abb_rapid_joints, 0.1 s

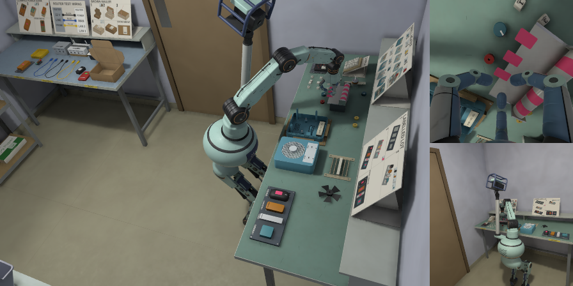R joints -54 40 71 -6 65 49, 331 483 93, -6 -1 -100, 99 12 -7, 33, tips 0 -24 132, 21 13 133, -21 13 133. Torso joints 196. Base. Camera 849 -1249 1569, -47 53 -71, 85 50 -18
MoveAbsJ [-53.5,40.0,71.4,-6.5,65.3,49.1], vmax, fine, tool0;
g_MoveTo 33.0;
Set_thumb [0.0,-24.4,132.5];
Set_index [20.9,12.5,132.7];
Set_middle [-21.1,12.8,132.8];
Set_torso [195.8];
Set_base [0.0,0.0,0.0];

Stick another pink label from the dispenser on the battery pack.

MoveAbsJ [-53.3,41.2,72.3,-6.6,63.0,49.1], vmax, fine, tool0;
Set_thumb [0.0,-24.2,133.1];
Set_index [21.2,12.5,132.4];
Set_middle [-21.0,12.7,132.9];
Set_base [-0.1,0.2,0.0];
